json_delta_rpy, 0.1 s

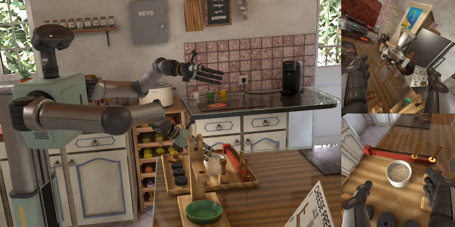R 638 115 129, 65 41 -64, 53 -85 0, 118, tips 0 -69 145, 23 67 147, 0 67 147, -23 67 147. L 694 149 456, 85 -51 -7, -44 -78 44, 126, tips 0 76 145, 23 -74 147, 0 -74 147, -23 -74 147. Base. Camera 774 -1299 675, -17 95 -26, 98 16 -7

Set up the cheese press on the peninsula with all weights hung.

{"right": {"position": {"x": 6.2, "y": 2.7, "z": -7.0}, "grip": 0.90, "thumb": {"thumb_x": 0.0, "thumb_y": 3.8, "thumb_z": 1.0}, "index": {"index_x": 0.0, "index_y": -1.0, "index_z": 0.0}, "middle": {"middle_x": 0.0, "middle_y": 1.0, "middle_z": 0.0}}}
